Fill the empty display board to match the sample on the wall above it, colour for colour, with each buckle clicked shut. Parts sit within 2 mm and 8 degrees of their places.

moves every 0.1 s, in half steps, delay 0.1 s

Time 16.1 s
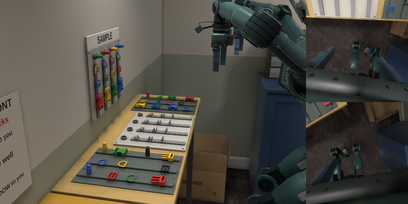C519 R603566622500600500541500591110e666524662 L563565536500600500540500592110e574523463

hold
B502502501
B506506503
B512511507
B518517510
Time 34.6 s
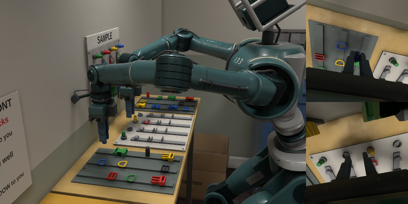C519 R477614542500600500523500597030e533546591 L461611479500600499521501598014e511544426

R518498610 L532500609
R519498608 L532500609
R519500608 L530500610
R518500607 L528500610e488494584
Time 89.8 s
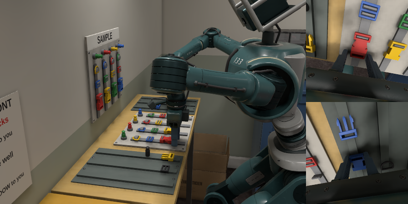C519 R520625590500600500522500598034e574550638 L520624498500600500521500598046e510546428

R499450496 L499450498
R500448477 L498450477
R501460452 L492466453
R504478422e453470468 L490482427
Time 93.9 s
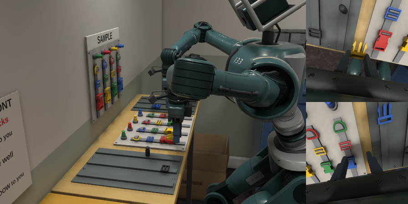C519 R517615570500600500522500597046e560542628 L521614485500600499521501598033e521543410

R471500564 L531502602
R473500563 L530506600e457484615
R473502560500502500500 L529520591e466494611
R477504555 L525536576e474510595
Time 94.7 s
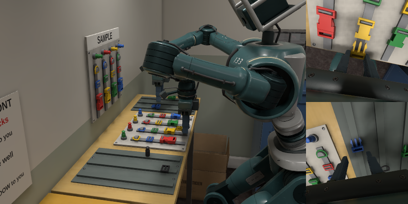C519 R507615591500600500523500597046e568546634 L531621516500600500521500598033e505540450

R498500501
hold
hold
hold
L500508500
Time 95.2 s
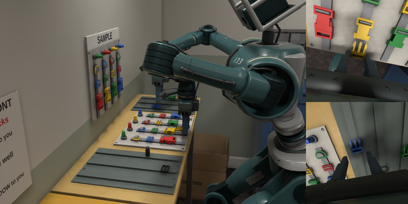C519 R507615592500600500523500597046e568546634 L530622516500600500521500598033e505541451

L499514498
L500514497
L500508500
L494504502
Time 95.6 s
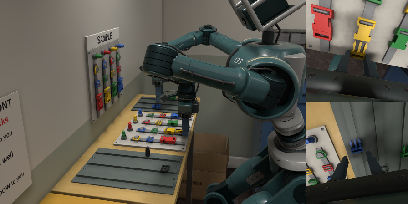C519 R507615592500600500523500597046e568546634 L530624516500600500521500598033e505542451

L485502504
L476500505
L472500506
L469500506
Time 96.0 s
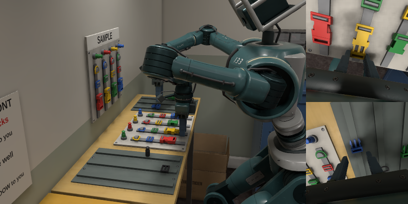C519 R507615592500600500523500597046e568546634 L527624517500600500521500598033e505543451

L472500506
L476500505
R500504500 L476500505
R498524501 L475500506
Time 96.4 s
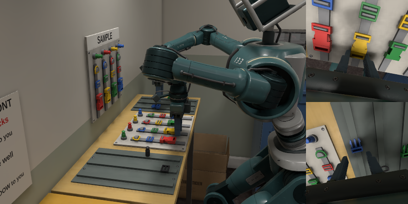C519 R508615592500600500523500597046e568546634 L523624518502600499522500598033e504544450

R498544501e494508499 L479500506
R497548502 L487500502
R497538502500498500500 L496500501
R498526501 L503500500
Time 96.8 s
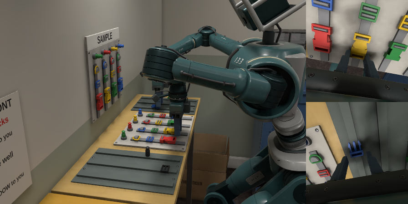C519 R507623592500600500523500597046e567548634 L523624518502600499522500598033e504544450

R499514498 L509500498
hold
R500502500
hold
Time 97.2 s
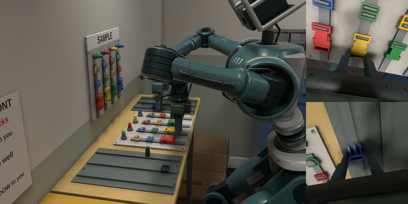C519 R507626592500600500522500597046e566549634 L524624518499600500521500598033e504544450

hold
L503500500
R502500499500500500476 L500500500499500498513
hold
R500500500 L500500500
hold
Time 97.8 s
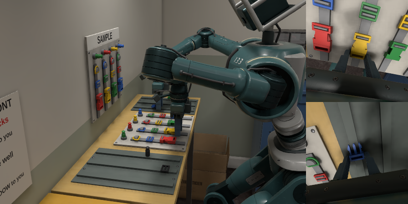C519 R507626592500600500523500597034e566549634 L524624518500600499521500598042e504544450

R500494500 L500496500
R500472500 L500472500
R502450499 L498448497e511468484
R513450488 L486446475e515468461
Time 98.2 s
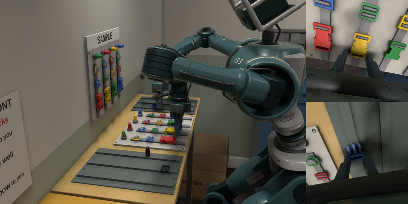C519 R507623592500600500523500597033e566549634 L524622518500600500521500598046e505543450

R525464474 L474458449
R539478455 L461464422
R549486443 L453464408
R556494435 L450464400
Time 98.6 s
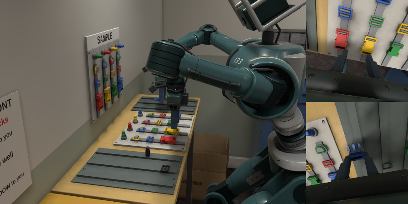C519 R512615587500600500523500597033e568545634 L519612508500600500521500598046e509538437

R556498435e490484490 L450466400e552506396
R557500437e486482485 L449466399e556508405
R557502437 L447466400e558512414
R557504437 L447466400498500501500
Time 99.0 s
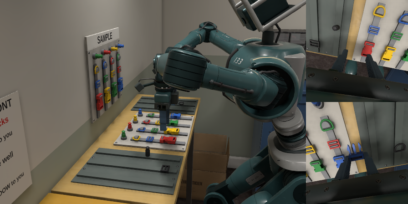C519 R524614573500600500523500597033e567542632 L508605487500600500521500598046e519540414

R556510438 L450466400
R549524445 L452468406
R539536455 L455472414
R527534470 L465478434
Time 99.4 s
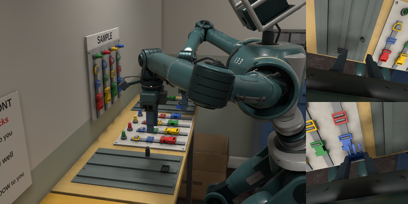C519 R535617560500600500522500597033e561541628 L498598467500600501521499598046e530545400

R517526480500500500500 L476484455
R508514491 L489492478
L495498494
hold
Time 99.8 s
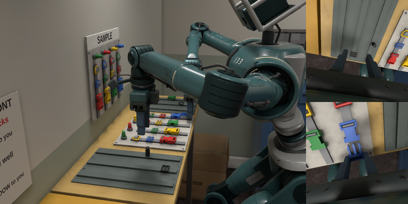C519 R539622555500600500523500597033e556543624 L493594457500600500521500598046e535547395

R500498500
hold
hold
R499508498
